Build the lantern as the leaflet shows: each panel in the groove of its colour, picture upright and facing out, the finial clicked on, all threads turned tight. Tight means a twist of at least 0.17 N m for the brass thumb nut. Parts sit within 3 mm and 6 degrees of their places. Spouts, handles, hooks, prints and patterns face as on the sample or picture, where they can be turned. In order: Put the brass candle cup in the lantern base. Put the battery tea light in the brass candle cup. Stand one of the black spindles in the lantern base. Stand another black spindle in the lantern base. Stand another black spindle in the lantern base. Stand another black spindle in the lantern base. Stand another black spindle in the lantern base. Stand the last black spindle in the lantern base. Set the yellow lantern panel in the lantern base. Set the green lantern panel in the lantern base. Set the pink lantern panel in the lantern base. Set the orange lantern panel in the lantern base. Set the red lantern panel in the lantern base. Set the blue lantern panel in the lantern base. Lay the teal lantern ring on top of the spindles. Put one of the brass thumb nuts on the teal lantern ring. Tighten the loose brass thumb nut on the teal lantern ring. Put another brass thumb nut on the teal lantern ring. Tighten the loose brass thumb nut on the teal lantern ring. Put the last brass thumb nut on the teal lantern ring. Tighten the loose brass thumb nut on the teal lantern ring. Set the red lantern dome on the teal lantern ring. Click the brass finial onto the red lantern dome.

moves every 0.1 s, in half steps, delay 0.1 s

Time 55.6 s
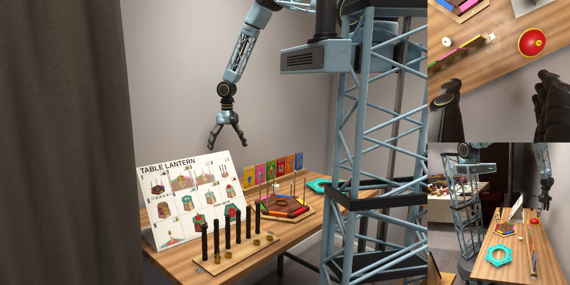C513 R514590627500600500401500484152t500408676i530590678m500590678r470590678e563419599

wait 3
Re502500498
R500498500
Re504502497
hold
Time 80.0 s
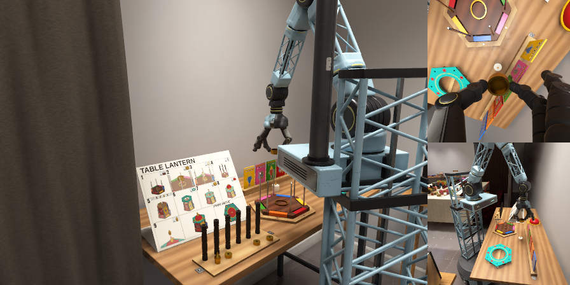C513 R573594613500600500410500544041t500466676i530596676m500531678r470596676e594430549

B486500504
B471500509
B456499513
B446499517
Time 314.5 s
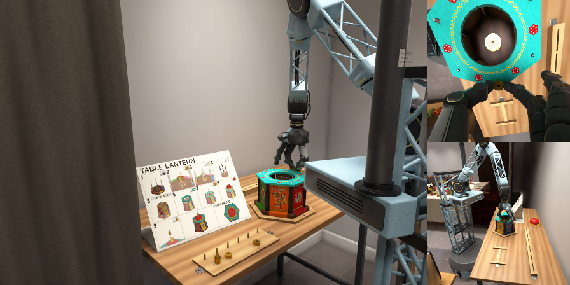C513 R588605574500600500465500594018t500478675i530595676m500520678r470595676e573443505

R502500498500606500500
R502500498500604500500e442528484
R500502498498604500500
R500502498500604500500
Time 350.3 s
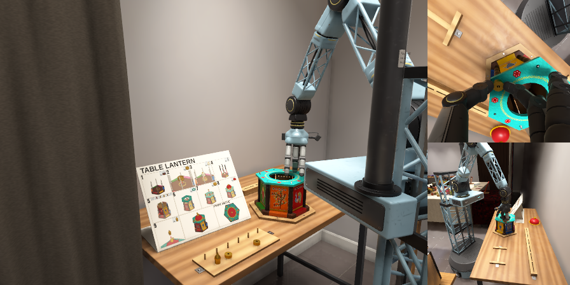C513 R588606574497600495466494406017t500478675i530608670m500519677r470595676e613440519

R500498500500538500500
R500498500500538500500
R500498500500538500500
R500498500500538500500
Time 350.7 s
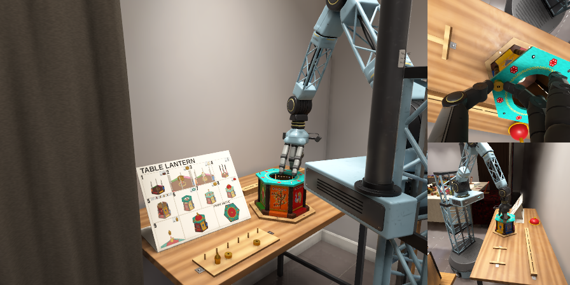C513 R588606574496600495443494418018t500478675i530608670m500519677r470595676e611440518

R500498500500538500500
R500498500500538500500
R500498500500538500500
R500498498500538500500e483496494
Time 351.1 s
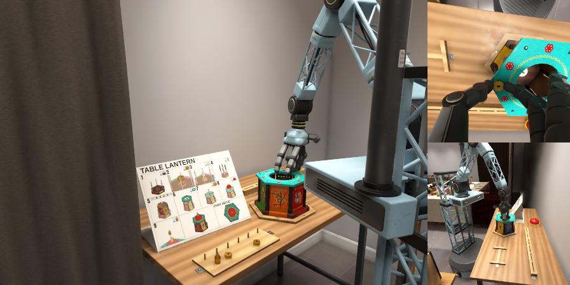C513 R588606574495600497424494435018t500478675i530608670m500519677r470595676e609439517

R502498496500538500500
R502498498500538500500
R500498498500538500500
R500498498500538500500
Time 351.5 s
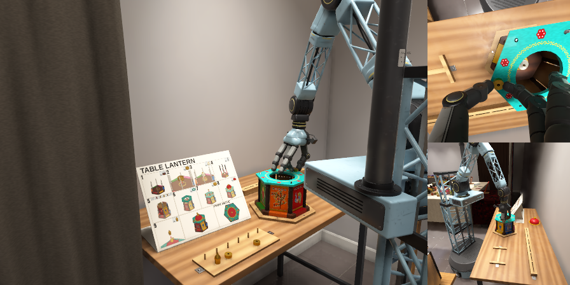C513 R588606574494600498410494457017t500478675i530608670m500518677r470595676e606439516

R500498498500538500500
R500498498500538500500
R500498498500538500500e479500491
R498498500500538500500
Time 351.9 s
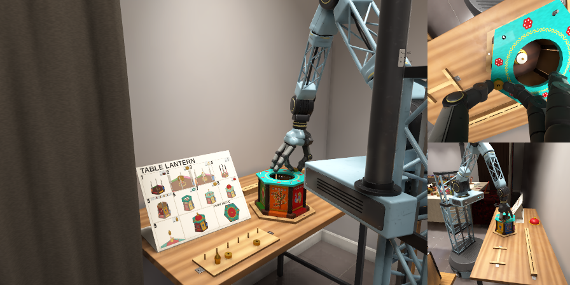C513 R588606574494600500402494482016t500478675i530608670m500518677r470595676e604438515

R498500500500538500500
R498500500500536500500
R498500498500524500500
hold
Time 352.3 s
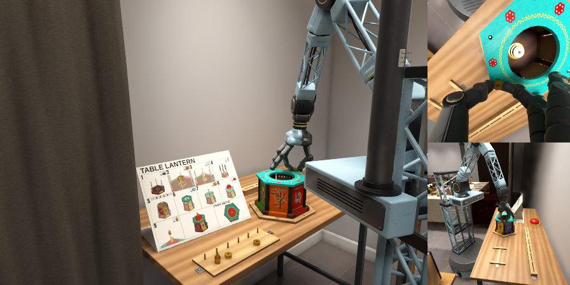C513 R588606574494600501400494507016t500478675i530608670m500518677r470595676e600438513

hold
Rt500515494m500478491r500499500
R498502500t500505498m500492497r500499500
Rt500499500m500500501r500501500
Rm500501500r500501500
hold
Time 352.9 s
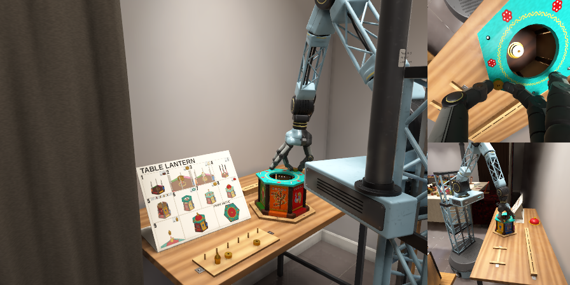C513 R588606574494600501401494509019t500477675i530608670m500519677r470595676e599438513

Rt500500499m500501500
Rt500498500m500503500
Rt500496500m500504500
hold
Rt500497500
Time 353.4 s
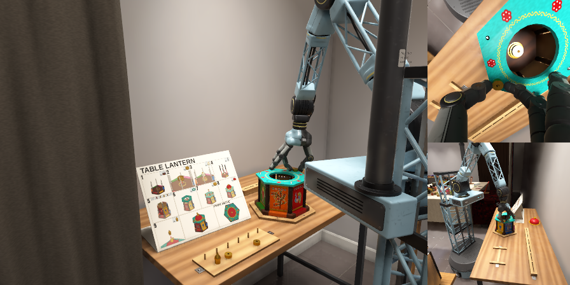C513 R588606574494600501401494509024t500474675i530608670m500522677r470596676e599438513

Rt500500499
Rt500501500
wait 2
R502486500
R500472500t500499500i500502499m500502500r500503498
R498462498500504500500t500497500i500509493m500504500r500516491
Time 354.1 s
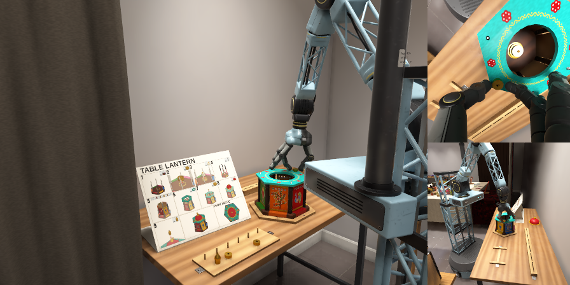C513 R588605574494600501401494509027t500473675i530608670m500524677r470596676e599438513

R495464491498512500500i500508494m500504500r500517491
R485468474498522500500t500497501m500503501r500516490
R472470454498532500500i500513489m500502501r500515489
R457480430498538498500r500512491
